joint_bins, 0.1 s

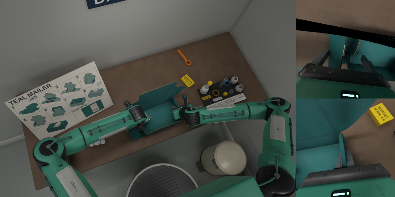R joints 54 49 -91 118 21 -69 83, 529 -198 27, 55 1 -83, 2 -100 0, 9. L joints 79 24 -107 103 75 -69 84, 498 42 52, -1 -5 -100, 3 -100 5, 107. Torso joints 700. Base. Camera 270 160 1163, 30 -19 -94, -36 -93 8

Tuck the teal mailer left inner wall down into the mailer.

128 128 128 128 128 128 128 10 126 132 126 129 125 130 126 245 128 128 128 128
